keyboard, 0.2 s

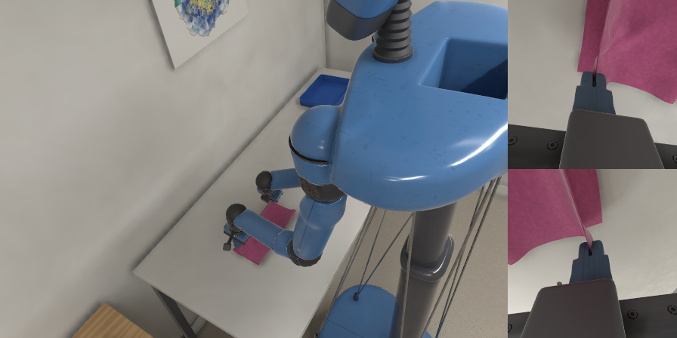R -118 1226 1123, 3 90 44, -80 -24 54, 2. L -264 1225 901, -17 97 16, 81 23 -54, 2. Base. Camera 2086, -11 68 73, 99 16 0

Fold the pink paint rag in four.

R> a7 f16 w4 k1 l1 x2 L> a7 f16 w3 k1 l1 x2
